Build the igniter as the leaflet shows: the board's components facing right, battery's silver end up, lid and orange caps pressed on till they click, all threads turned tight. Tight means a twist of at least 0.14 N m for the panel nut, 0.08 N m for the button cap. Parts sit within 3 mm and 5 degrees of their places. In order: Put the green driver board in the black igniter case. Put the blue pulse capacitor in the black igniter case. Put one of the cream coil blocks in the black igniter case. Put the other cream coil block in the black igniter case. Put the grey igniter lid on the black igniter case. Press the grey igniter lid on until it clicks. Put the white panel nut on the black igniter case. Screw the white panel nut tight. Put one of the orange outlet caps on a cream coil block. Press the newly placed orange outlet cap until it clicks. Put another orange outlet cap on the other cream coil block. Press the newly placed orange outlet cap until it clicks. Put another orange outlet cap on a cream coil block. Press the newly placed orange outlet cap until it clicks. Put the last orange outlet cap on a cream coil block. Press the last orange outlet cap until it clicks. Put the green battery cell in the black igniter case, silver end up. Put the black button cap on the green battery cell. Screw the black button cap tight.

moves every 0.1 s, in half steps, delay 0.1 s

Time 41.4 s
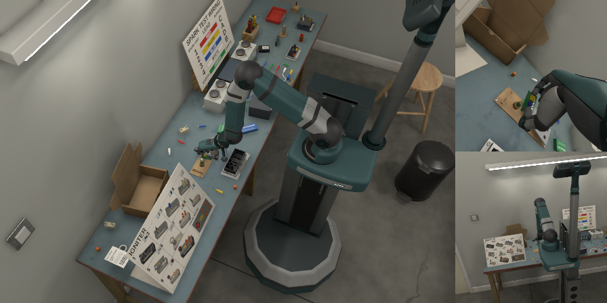C555 R474877504497600504406496533018t516524607i517569607m506544565e515738492

B473500503
B467500504
B461500504
R501500502 B456499503
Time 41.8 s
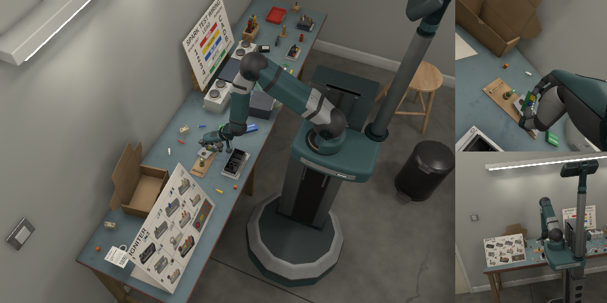C555 R480877516497600504406496533018t516524607i517569607m506544565e521738504

B451499503
Rt500504498i501496499 B447499501
B443499500
B439499500
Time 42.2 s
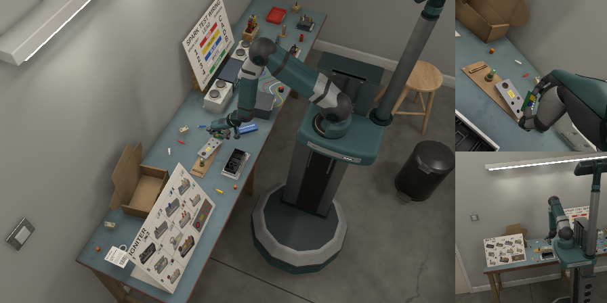C555 R489878536497600504405496532018t516524607i517569607m506544565e530739524

B435500500
B431500499
B429500500
B428500500
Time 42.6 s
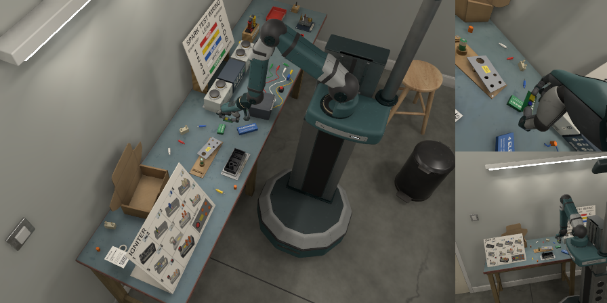C555 R500878563497600504405496532018t516524607i517570607m506544565e542739551

B427500500
B425500500
B424500500
B425500499
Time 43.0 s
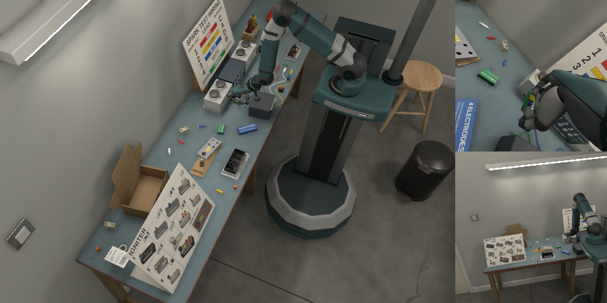C555 R513877592497600504405496532018t516524607i517570607m506544565e554739580

B426500500
B427500500
B428500500
B431500500
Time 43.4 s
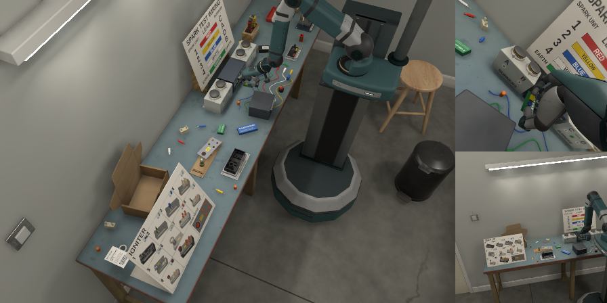C555 R526877621497600504405496532018t516524607i517570607m506544565e567739609

B434500500
B437500500
B440500500
B444500500
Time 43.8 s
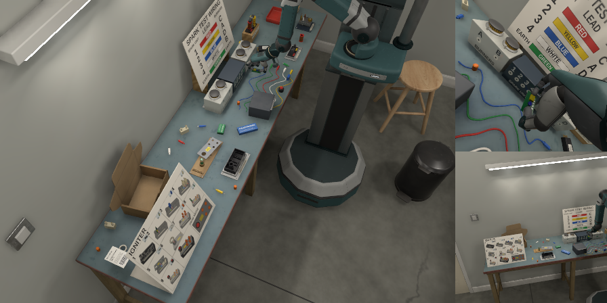C555 R537877646497600504405496532018t516524607i517570607m506544565e578739633

B448500500
B453500500
B459500500
B464500500
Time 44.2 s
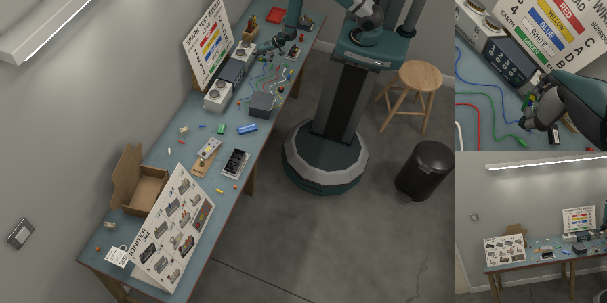C555 R545877664497600504405496532018t516524607i517570607m506544565e586739652

B470500500
B476500500
B482500500
B487500499
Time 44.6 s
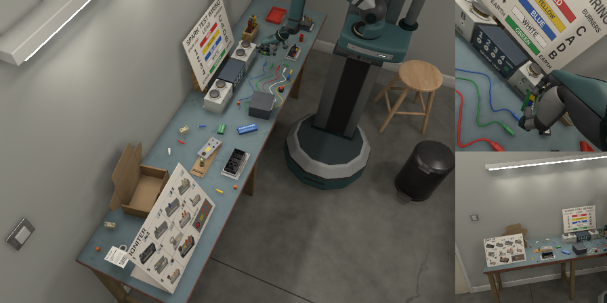C555 R550877674497600504405496532018t516524607i517570607m506544565e591739662

hold
hold
hold
hold
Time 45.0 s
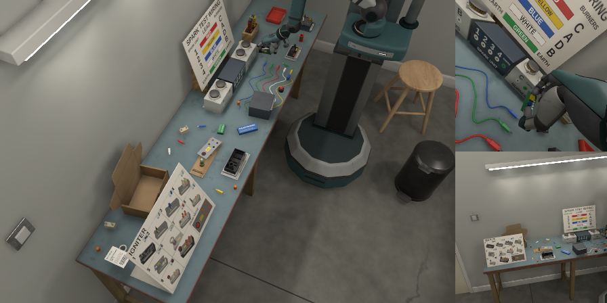C555 R550878675497600504405496532018t516524607i517570607m506544565e591739663

hold
R494500474500494500500
R483500442499488498500
R477500416497482499500
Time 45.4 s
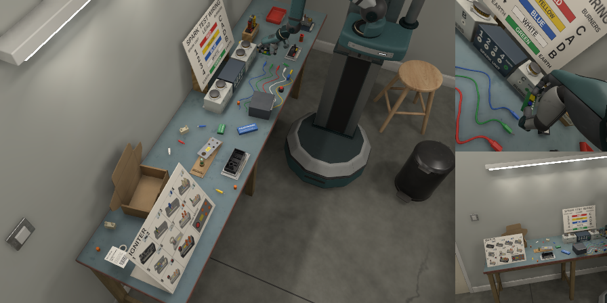C555 R549878670498600503404497528018t516524607i517570607m506544565e590738660

R475498405497478497500
R472500397497476497500
R470500393497478497500
R471500389497478497500
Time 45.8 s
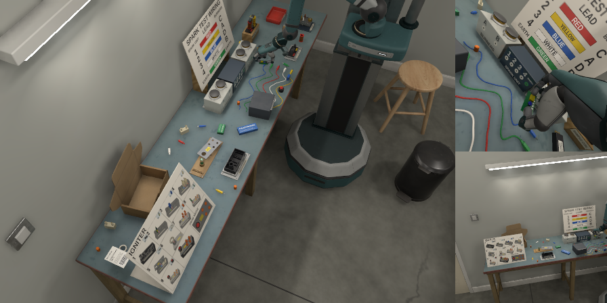C555 R543878650499600501401499512018t516524606i517570607m506544565e587738647

R471498389497478499500
R469498392497478499500
R469498392497480497500
R469500392497480497500
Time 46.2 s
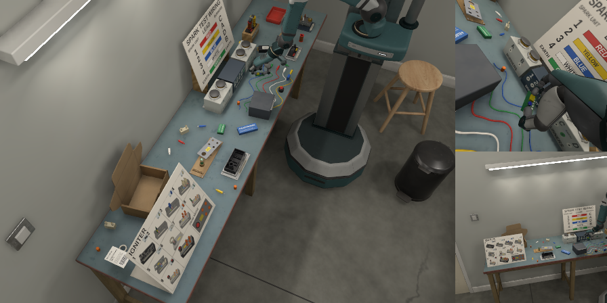C555 R537877627501600499400501496018t516524606i517570607m506544565e586739634

R471500391497480497500
R473502401497482499500
R477504415497486499500
R480508428499488498500
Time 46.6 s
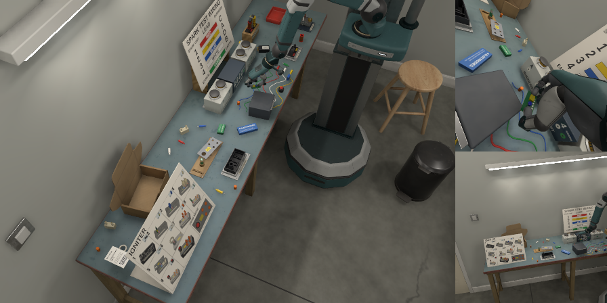C555 R531878607503600498401503483018t516524606i517570607m506544565e586742622

R482510438500490500500
R485512446498490501500
R487512451498492501500
R493506471
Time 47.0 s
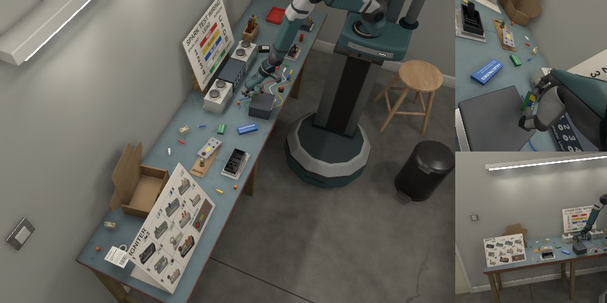C555 R527880596504600498403503476018t516524606i517570607m506544565e586746616

R498502490500498500500
Rt501504499i500496499
hold
R501502497
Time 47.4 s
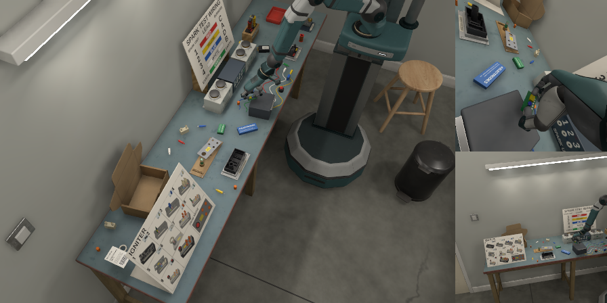C555 R527881594504600498403503475018t517524607i517569608m506544565e586746616

R502510499
R503518501
R503522501
R504518499
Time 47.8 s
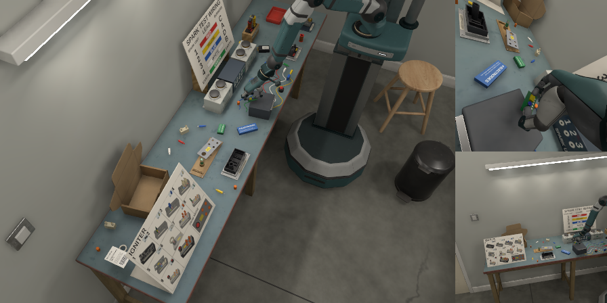C555 R528884594504600498403503475018t517524607i517569608m506544565e585749615

R502512499
R502508499
R500506500
R500506500
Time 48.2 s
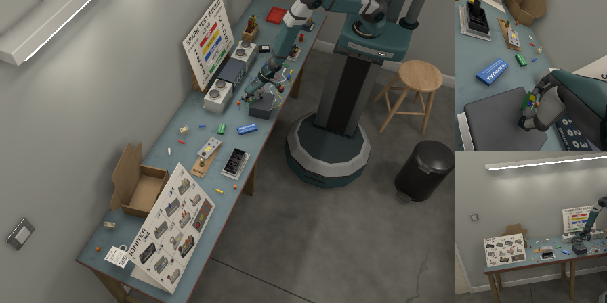C555 R528886594504600498403503475018t517524607i517569608m506544565e584751615

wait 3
Rt500502499i500498499
Rt499500500i500499500
Rt500498500i500502500
Rt499495500i499504500
Ri499505500
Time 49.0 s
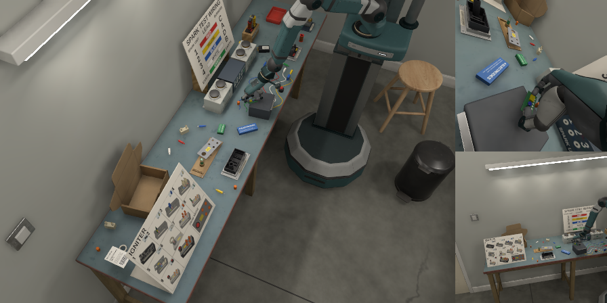C555 R528886594504600498403503475021t517522607i517571608m506544565e584751615

hold
Ri500502500
hold
R500496500
R500490500
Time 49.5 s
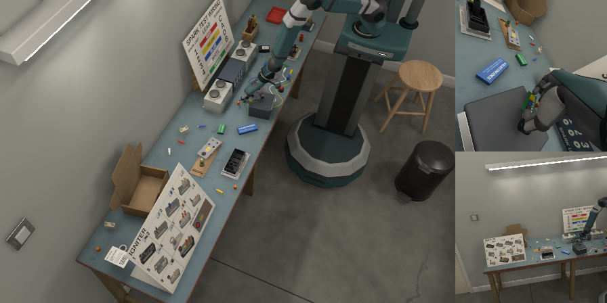C555 R528886594504600498403503475026t516519607i516575608m506544565e584751615

R500480500m500500501
R500472500m500499505
R500464500m500499507
R500458500m500500506
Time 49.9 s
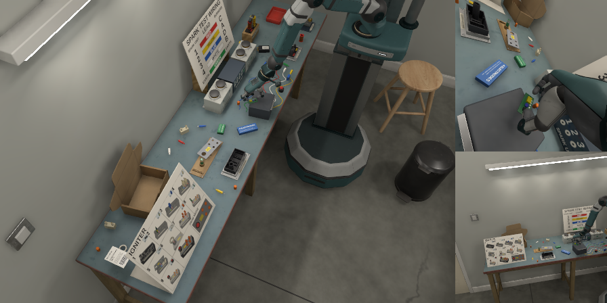C555 R528882594504600498403503475025t516519606i516575608m506544568e586746615

R500464500m500500504
Rm500500503
R500496500
hold
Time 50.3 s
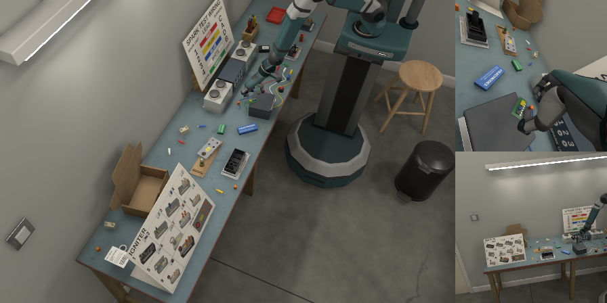C555 R528876594504600498403503475025t516519606i516575608m506543573e588742616

hold
Rt500499501i499501502
Rt501495508i498507510
Rt503485515i498519516
Rt499476516i499524514
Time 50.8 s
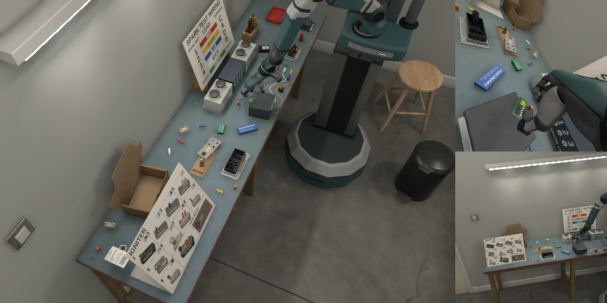C555 R528876594504600498403503475031t517516611i515580615m506543574e588742616

Rt498475509i501519507
Rt500484502
Rt499492499i501504499
hold
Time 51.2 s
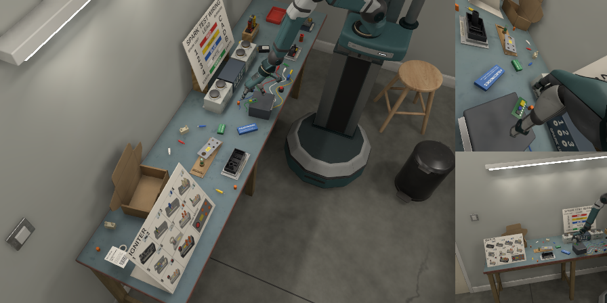C555 R528876594504600498403503475068t517490624i515601625m506543574e588742616

hold
B502500501
B509500501
Ri500501500 B518500500
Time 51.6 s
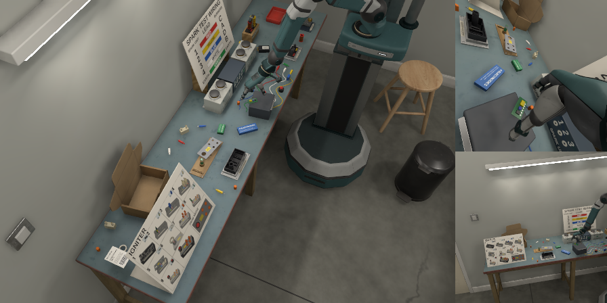C555 R528876594504600498403503475071t515488623i515605624m506543574e587742614

B529500499
B538500499
B546500500
B553500500
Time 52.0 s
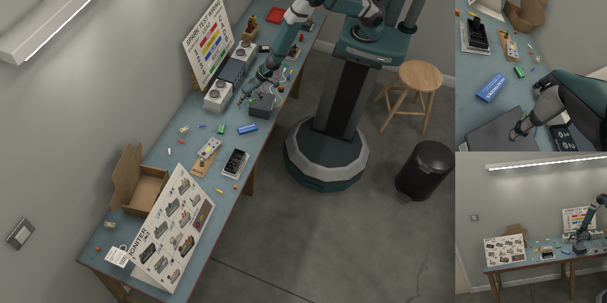C555 R522876581504600498403503475071t515488623i515604624m506543574e581742601

B559500500
B564500500
B568500500
B570500499
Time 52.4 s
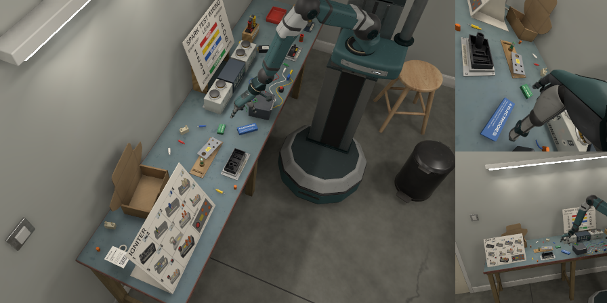C555 R512876558504600498403503475071t515488623i515604624m506543574e570742576

B570500499
B569500500
B566500500
B562500500
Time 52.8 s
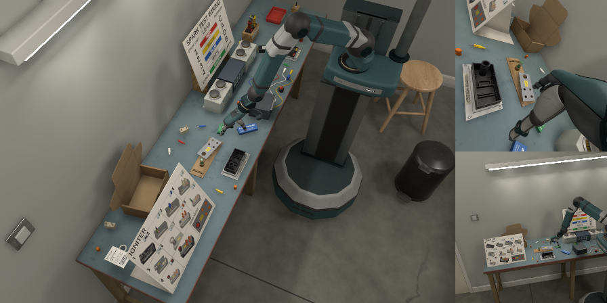C555 R500876531504600498403503475071t515488623i515604624m506543574e558742549

B557500500
B550500500
B543500500
B534500500
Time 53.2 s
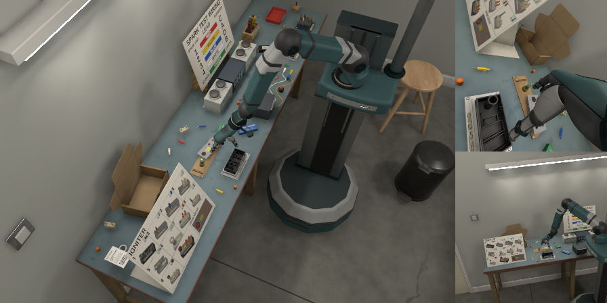C555 R490876509504600498403503475071t515488623i515604624m506543574e549742529

B525500500
B514500500
hold
hold
